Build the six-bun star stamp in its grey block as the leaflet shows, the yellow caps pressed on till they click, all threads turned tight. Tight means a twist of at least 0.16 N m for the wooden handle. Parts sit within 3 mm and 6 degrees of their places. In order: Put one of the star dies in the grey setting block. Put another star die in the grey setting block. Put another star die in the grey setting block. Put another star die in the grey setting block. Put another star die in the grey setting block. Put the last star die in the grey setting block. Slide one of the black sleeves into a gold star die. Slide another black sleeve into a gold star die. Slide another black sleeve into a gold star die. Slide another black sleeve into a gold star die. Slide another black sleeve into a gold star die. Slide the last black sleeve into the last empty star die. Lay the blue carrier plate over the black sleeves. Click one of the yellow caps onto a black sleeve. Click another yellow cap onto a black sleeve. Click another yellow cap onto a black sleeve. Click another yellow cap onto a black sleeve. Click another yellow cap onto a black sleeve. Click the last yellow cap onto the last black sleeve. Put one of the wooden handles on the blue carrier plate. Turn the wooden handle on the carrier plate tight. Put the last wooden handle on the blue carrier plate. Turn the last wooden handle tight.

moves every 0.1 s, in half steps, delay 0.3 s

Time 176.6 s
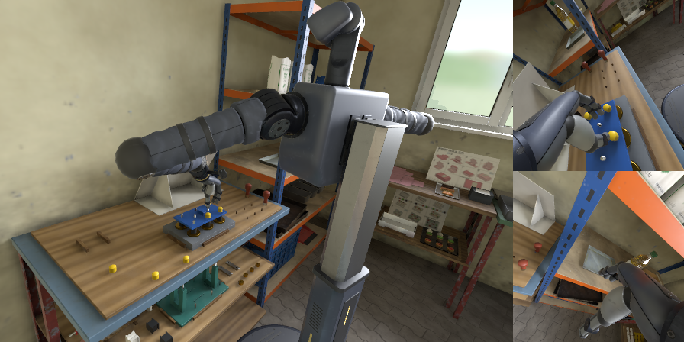C519 R589562586500600500435500576096t515488623i521606624m504606625r487607622l472604602e673524526 L466621484500600500464500407034t515477625i524429625m507429625r490459566l479460558e438547389

L419506430500466500500
L419506430500466500500
L420510428500468500500
L420512428498468500500
L422514426498466502500
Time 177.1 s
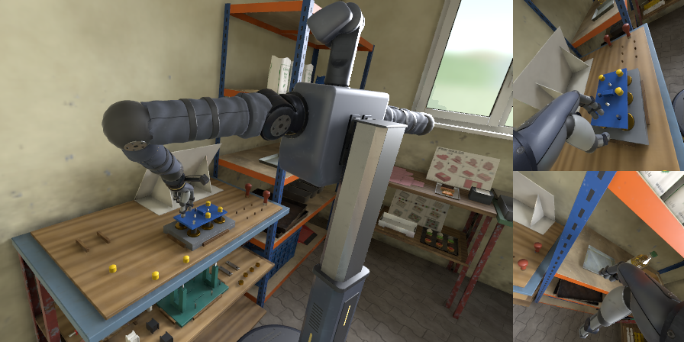C519 R589562586500600500435500576096t515488623i521606624m504606625r487607622l472604602e673524526 L447621466501600500492500400034t515478625i524429625m507429625r490460566l478461559e441526375

L426518425500466502500
L428520423500468500500
L429524421500470500500
L433530421500470500500
L436534424498470502500
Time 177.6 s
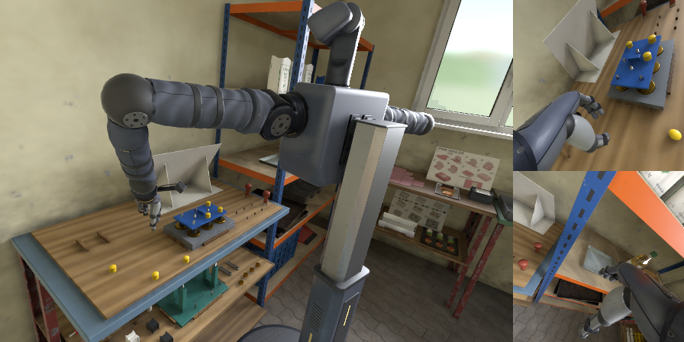C519 R589562586500600500435500576096t515488623i521606624m504606625r487607622l472604602e673524526 L424625444500600500527500404034t515477625i524429625m507429625r490460566l478461559e444515372

L445538435498476502500
L457542449500482500500
L473542466500488500500
L486534484500492502500
L495522493
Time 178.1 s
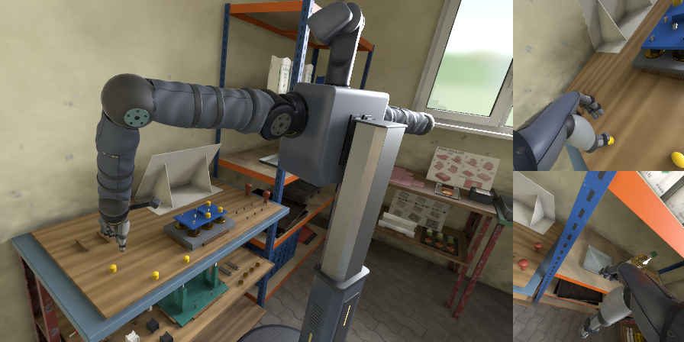C519 R589562586500600500435500576096t515488623i521606624m504606625r487607622l472604602e673524526 L407633423500600500552500414034t515477625i524429625m507429625r490460566l478461559e444517372

L498508498
hold
hold
hold
L500518498
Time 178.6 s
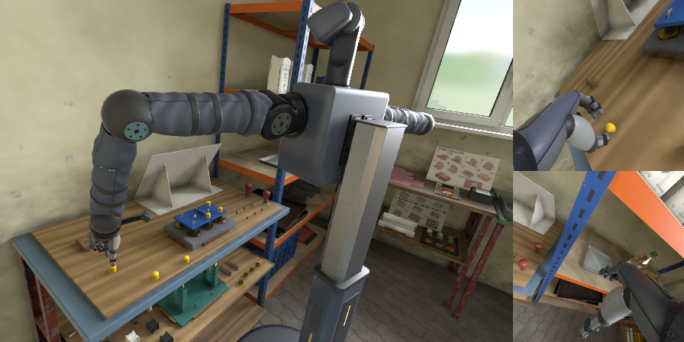C519 R589562586500600500435500576096t515488623i521606624m504606625r487607622l472604602e673524526 L403641418500600500557500418034t515477625i524429625m507429625r490460566l478461559e443523373

L503538496t500499500
L504542499t500494499i500503500m500502500
L500532500t500496500i500504500m500503500
L500518500t500495500i500505500m500505500
Lt500496500i500505500m500505500
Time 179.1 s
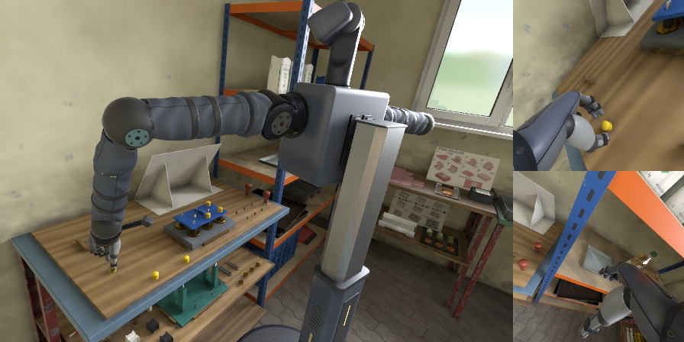C519 R589562586500600500435500576096t515488623i521606624m504606625r487607622l472604602e673524526 L404646418500600500557500418033t515477625i524429625m507429625r490460566l478461559e442526374

Lt500496500i500505500m500505500
Lt500496500i500505500m500505500
Lt500496500i500506500m500505500
Lt499496500i500506500m500505500
Lt499500500i500504500m499500500
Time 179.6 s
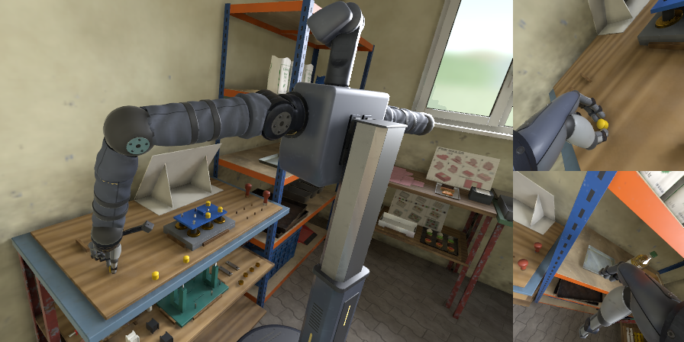C519 R589562586500600500435500576096t515488623i521606624m504606625r487607622l472604602e673524526 L404649418500600500557500418020t515470624i524436626m507435625r490460566l478461559e442530375

Lt500493498i499503499m499503499
Lt502485495i498505497m499506497r500500497l501499498
Lt502482494i498506497m500507497
Lt502487496i499506498m500506498r500500497l501499497
L500494500i499507498m500506497r500500497
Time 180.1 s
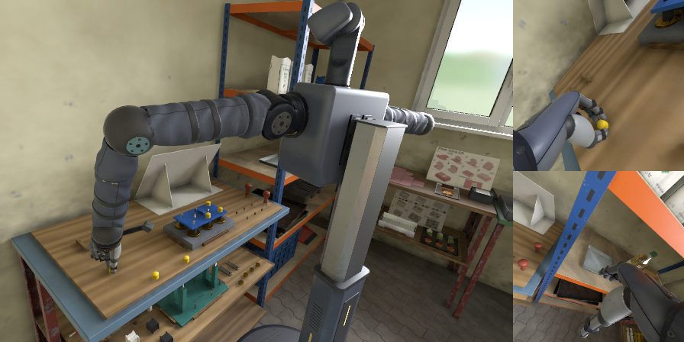C519 R589562586500600500435500576096t515488623i521606624m504606625r487607622l472604602e673524526 L404649418500600500557500418014t515468625i524440626m506439625r490460566l478461559e442530375

L500478498r500500497l500500498
L502456502r500500497l500500498
L512432514498504498500t501487496r500500497l500500498
L524418532500510498500l500499498
L539424552500518500500t501485495i499508497m500506497r500499497l500499498
